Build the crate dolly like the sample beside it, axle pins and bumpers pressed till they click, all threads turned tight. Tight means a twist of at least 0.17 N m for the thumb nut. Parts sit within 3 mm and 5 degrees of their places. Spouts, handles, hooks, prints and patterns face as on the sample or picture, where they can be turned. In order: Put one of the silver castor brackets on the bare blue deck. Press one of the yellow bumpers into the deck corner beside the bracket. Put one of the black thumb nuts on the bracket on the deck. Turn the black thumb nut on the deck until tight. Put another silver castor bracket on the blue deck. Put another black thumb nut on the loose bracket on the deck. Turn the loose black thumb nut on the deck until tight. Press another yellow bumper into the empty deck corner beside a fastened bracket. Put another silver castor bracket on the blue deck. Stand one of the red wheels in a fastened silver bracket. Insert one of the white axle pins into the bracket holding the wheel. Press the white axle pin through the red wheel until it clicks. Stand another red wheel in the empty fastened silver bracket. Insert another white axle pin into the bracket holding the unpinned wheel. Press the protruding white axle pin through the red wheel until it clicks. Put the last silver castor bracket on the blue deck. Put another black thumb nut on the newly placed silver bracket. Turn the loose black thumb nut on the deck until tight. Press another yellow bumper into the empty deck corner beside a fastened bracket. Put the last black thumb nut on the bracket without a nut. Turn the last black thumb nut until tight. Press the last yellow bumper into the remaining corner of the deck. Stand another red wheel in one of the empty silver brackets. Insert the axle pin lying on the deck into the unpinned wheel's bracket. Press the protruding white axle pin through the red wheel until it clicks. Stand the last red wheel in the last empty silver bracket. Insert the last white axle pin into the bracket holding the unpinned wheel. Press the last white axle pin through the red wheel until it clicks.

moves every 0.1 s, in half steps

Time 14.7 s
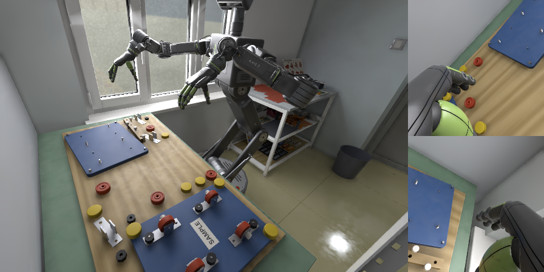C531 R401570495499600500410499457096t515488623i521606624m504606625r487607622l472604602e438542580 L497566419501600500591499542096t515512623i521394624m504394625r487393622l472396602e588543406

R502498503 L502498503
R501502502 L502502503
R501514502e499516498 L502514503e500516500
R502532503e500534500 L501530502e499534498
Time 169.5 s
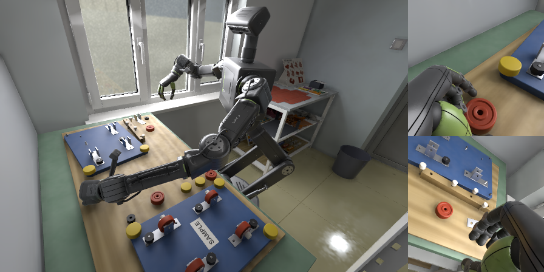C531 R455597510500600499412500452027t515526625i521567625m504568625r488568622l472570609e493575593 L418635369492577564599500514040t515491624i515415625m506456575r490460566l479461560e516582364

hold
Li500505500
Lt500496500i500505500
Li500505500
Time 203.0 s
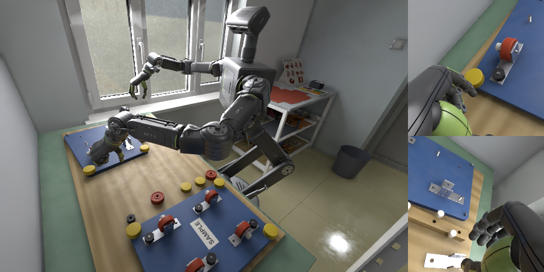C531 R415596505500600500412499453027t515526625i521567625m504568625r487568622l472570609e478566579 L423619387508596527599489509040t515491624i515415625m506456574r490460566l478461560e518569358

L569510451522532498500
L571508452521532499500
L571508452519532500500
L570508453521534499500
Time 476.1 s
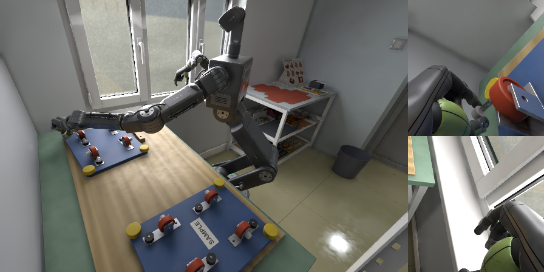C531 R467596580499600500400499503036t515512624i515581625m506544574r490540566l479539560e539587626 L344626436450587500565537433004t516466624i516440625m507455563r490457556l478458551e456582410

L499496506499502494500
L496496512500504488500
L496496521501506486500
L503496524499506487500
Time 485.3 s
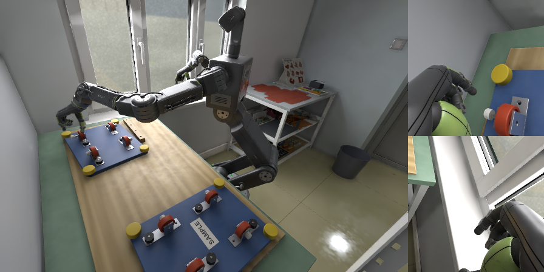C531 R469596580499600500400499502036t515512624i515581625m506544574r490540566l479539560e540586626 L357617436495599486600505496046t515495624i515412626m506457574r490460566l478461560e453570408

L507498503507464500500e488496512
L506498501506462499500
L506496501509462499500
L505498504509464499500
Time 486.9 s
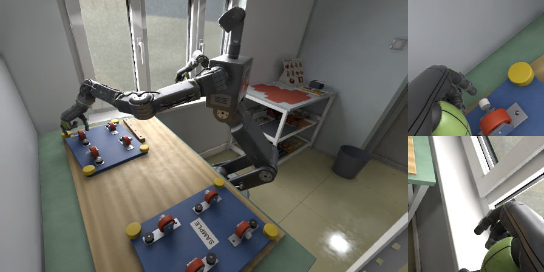C531 R469596580499600500400499502036t515512624i515581625m506544574r490540566l479539560e540587626 L359620438501600499580500559046t515495624i515412626m506457574r490460566l478461560e448572417

L504528500
L503524501500498500500
L503516501
L503508501
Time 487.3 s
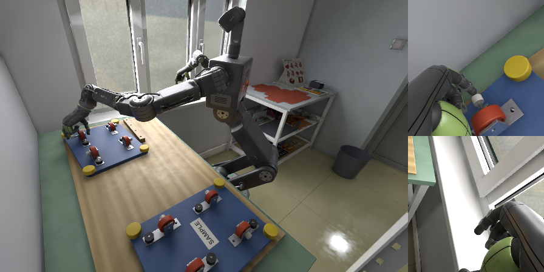C531 R469596580499600500400499502036t515512624i515581625m506544574r490540566l479539560e540587626 L360625438501600499580499560046t515495624i515412626m506457574r490460566l478461560e448574417

hold
hold
Lt500496500i499503500
Lt500490500i500510500m500500499r500500499l501500499
Lt500497500i500503500m500500501r500500501l501500500
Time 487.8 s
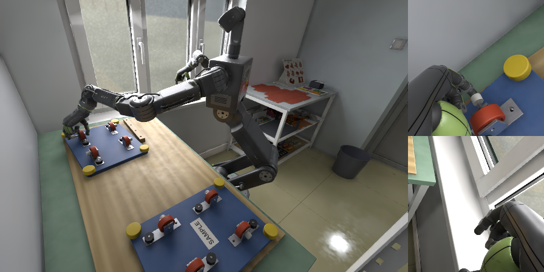C531 R469596580499600500400499502036t515512624i515581625m506544574r490540566l479539560e540587626 L360626438501600499580500560037t515489624i515417626m506457574r490460565l479461559e448574417

Lt501487499i501512499m500500499r500500499l500500499
Lt500501500i500501500m500500501r500500501l500500501
Lt500496500i500505500m500500499r500500499l500500499
L502496499500502500500t500499500i500502500m500500501r500500501l501500500
Lt501488499i501512499m500500499r500500499l500500499
L503498501t501478497i502522497m500500497r500500497l501500497
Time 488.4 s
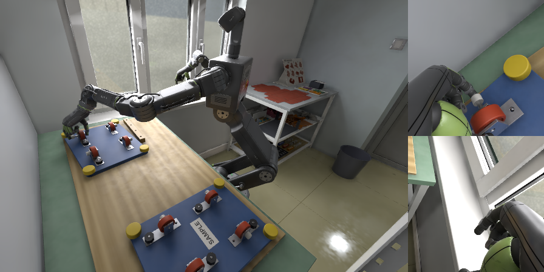C531 R469596580499600500400499502036t515512624i515581625m506544574r490540566l479539560e540587626 L360626438501600499580499560036t515488624i515419626m506457574r490460566l479461559e448574417

L504498502t502465492i504534491
L505496504t503461489i505537488m500500497r500500497
L505496504498502501500t502460488i504536488m500500497r500500497l501500497
L501494502499504503500t503461487m500500497
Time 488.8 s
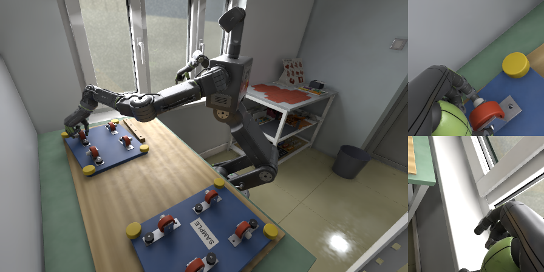C531 R469596580499600500400499502036t515512624i515581625m506544574r490540566l479539560e540587626 L361626438501600499580499560023t516482624i516431624m506457570r490460562l479461556e448574417

L502494503501504502500t502463488i503527490m500500497r500500497
L505494504500504500500t503462487i505528489m500500497r500499497l500499498
Li506530489m500500497
Li506532488m500500497r500499498l500499498
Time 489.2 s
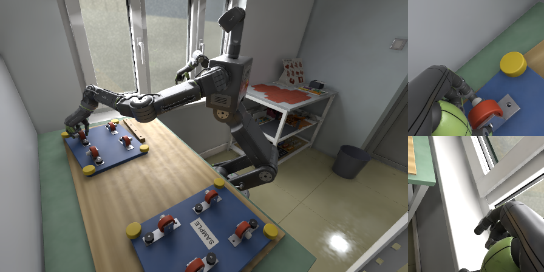C531 R468596580499600500400499502036t515512624i515581625m506544574r490540566l479539560e540587626 L361626439502600499582499558022t516480624i516429625m506457566r490460558l479460553e449574416

L502494503501502502500t502463486i504534486m500499498l500499499
hold
Lm500499499r499499499l500499499
hold
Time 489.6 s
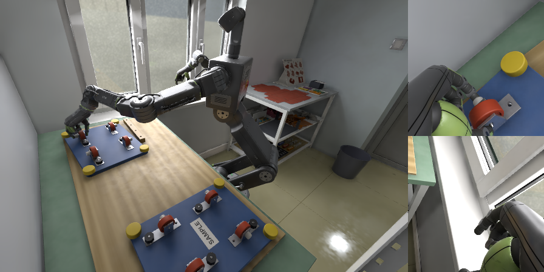C531 R468596580499600500400499502036t515512624i515581625m506544574r490540566l479539560e540587626 L361626439501600499582499558023t517480624i517428625m506455563r490459557l479459551e449574416

hold
Lt501471491i502527491r500499500
Lt500490498i500509498
Lt500501500i500499500r500501500
Lt500503500i501497500r500501500
Lt500505500i501496500
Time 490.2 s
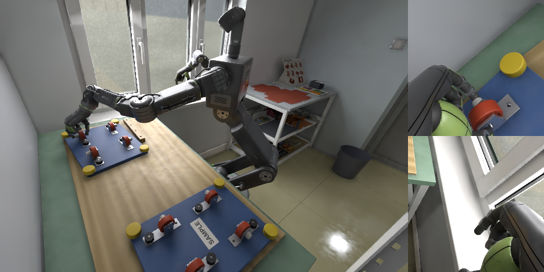C531 R469596580499600500400499502036t515512624i515581625m506544574r490540566l479539560e540587626 L361625439501600499582500557027t517482624i517425625m506455563r490459557l478459551e449574416

Lt500509500i500492500m500501505r500501504l501502502
Lt499506500i499492500m500502507l500502505
Lt499502500i499497500m500501507r500500507l500501504
Lm500500506r500500505l500500503
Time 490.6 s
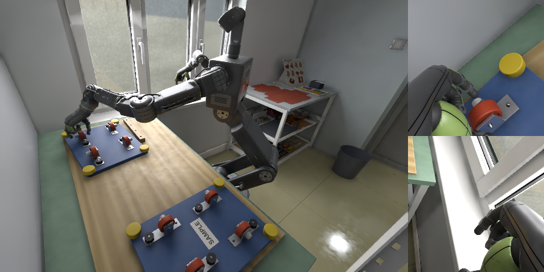C531 R469596580499600500400499503036t515512624i515581625m506544574r490540566l479539560e540587626 L361625439501600499582500557036t516488624i516418625m506457570r490460563l478460555e449574416

Li499501500r500499503
Lr500500502l500500502
Lm500500501r500500502
Lm500500501l500500502
hold
Ll501500501
L502498499l501500501
hold
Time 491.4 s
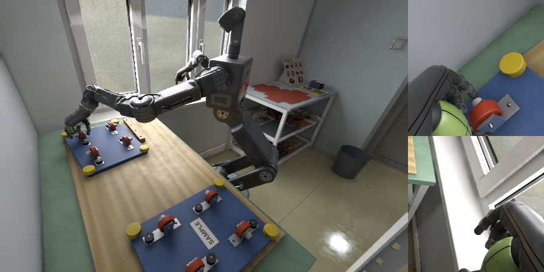C531 R469596580499600500400499502036t515512624i515581625m506544574r490540566l479539560e540587626 L361626439501600499582500557035t515488624i515419625m506457574r490460566l479461559e449574416

hold
hold
L503486501
L503474501
L508464505500504500500
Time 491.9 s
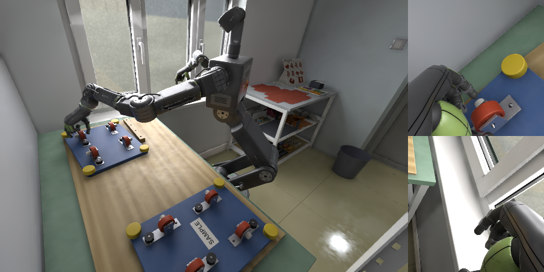C531 R469596580499600500400499502036t515512624i515581625m506544574r490540566l479539560e540587626 L361623439501600499582499557035t515488624i515419625m506457574r490460566l479461559e449573415

L516460511500508500500t500506500i500494500
L528456518498512501500t500518500i500482500e508482479
L538456528500518500500e514478470
L552464539500526500500t500511500i500490500
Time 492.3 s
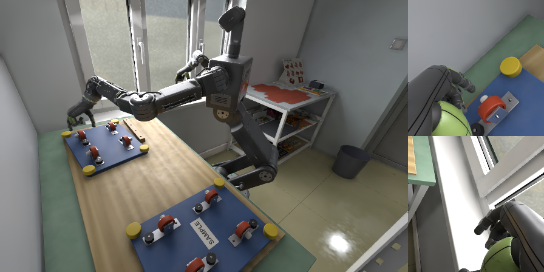C531 R469596580499600500400499502036t515512624i515581625m506544574r490540566l479539560e540586626 L366615443501600499587500549058t515502624i515403625m506457574r490460566l479461559e451570411

L563470548500532500500
L570474553500534500500
L571476555502536499500
L574478556501538497500
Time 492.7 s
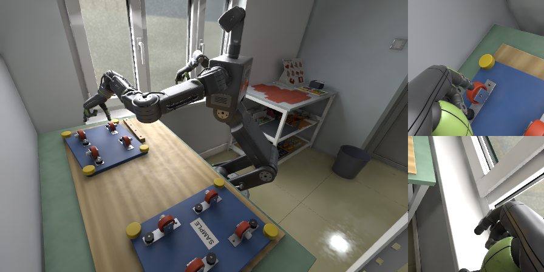C531 R469596580499600500400499502036t515512624i515581625m506544574r490540566l479539560e540586626 L380609454500600499597500526062t515506624i515401625m506457574r490460566l479461559e456568403

L574476556499538498500
L571476555500536500500
L571478555502536499500
L573478554501536497500
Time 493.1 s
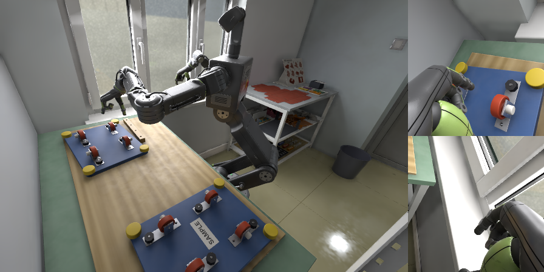C531 R469596580499600500400499502036t515512624i515581625m506544574r490540566l479539560e540586626 L394605464500600499600500502062t515506624i515401625m506457574r490460566l479461559e459566399

L573476554499536498500
L571476555500536500500
L570478553502536499500e499488498
L563480548502532499500
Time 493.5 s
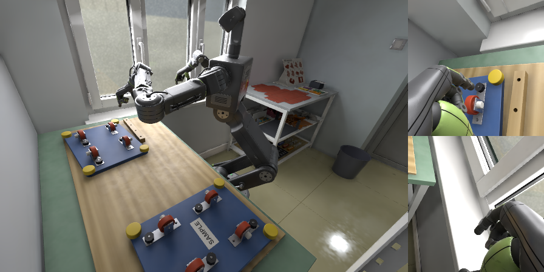C531 R469596580499600500400499502036t515512624i515581625m506544574r490540566l479539560e540586626 L411600478500600499596500471062t515506624i515401625m506457574r490460566l479461559e459565399

L555482539500526500500
L543486532500522500500
L531488523500516500500
L517494513
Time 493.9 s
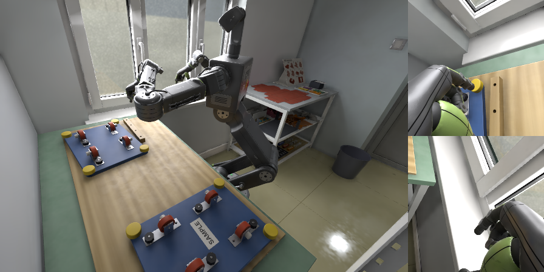C531 R469596580499600500400499502036t515512624i515581625m506544574r490540566l479539560e540586626 L421597485500600498590500456062t515506624i515401625m506457574r490460566l479461559e458564400

hold
hold
hold
hold
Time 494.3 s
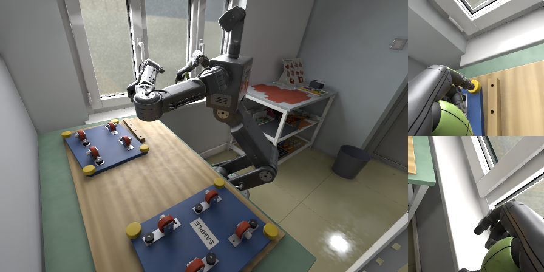C531 R469596580499600500400499502036t515512624i515581625m506544574r490540566l479539560e540586626 L421597485500600499589500455062t515506624i515401625m506457574r490460566l479461559e458564401

hold
hold
hold
hold
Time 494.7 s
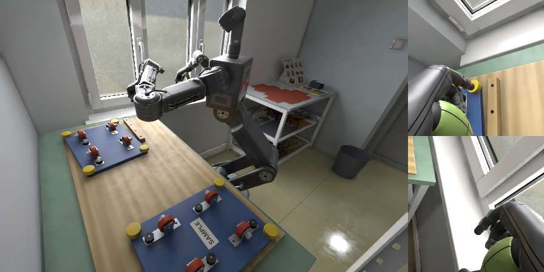C531 R469596580499600500400499502036t515512624i515581625m506544574r490540566l479539560e540586626 L421597485500600499589500455062t515506624i515401625m506457574r490460566l479461559e458564401

done
